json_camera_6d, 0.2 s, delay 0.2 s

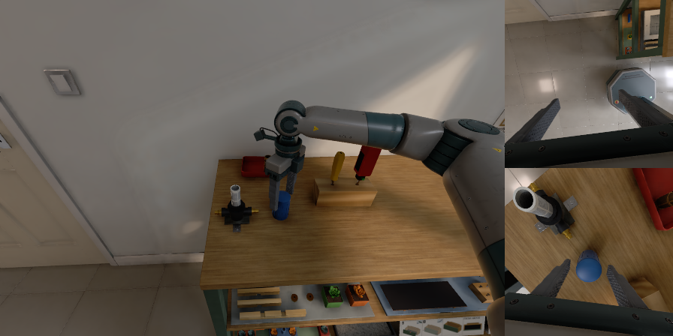R 92 92 634, 1 81 58, 64 -45 62, 80. L -504 102 257, 0 81 58, 99 -6 8, 128. Base. Head -6 36. Camera 521, 0 -81 -58
{"right": {"position": [0.092, 0.092, 0.634], "rotation": [-0.767, -0.372, 0.523, 0.642, -0.451, 0.620], "gripper": 0.080}, "left": {"position": [-0.504, 0.102, 0.257], "rotation": [-0.104, -0.578, 0.809, 0.995, -0.061, 0.084], "gripper": 0.128}, "base": [0.000, 0.000, 0.000], "head": [-0.105, 0.620]}

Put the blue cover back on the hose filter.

{"right": {"position": [0.092, 0.115, 0.650], "rotation": [-0.766, -0.373, 0.523, 0.642, -0.451, 0.620], "gripper": 0.080}, "left": {"position": [-0.504, 0.102, 0.257], "rotation": [-0.104, -0.579, 0.808, 0.995, -0.061, 0.085], "gripper": 0.128}, "base": [0.000, 0.000, 0.000], "head": [-0.102, 0.620]}
